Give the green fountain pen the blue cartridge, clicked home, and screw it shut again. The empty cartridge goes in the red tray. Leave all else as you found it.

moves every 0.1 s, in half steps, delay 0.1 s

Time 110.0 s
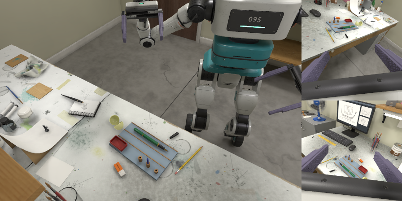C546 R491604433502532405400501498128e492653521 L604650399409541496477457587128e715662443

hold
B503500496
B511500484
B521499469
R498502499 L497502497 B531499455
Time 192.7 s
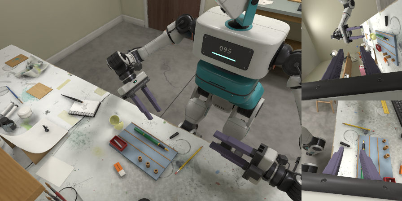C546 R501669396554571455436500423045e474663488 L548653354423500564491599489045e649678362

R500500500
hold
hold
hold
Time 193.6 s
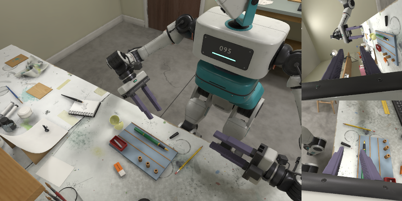C546 R501669396555571455436500423045e474663488 L548653354423500564491599489045e649678362

done
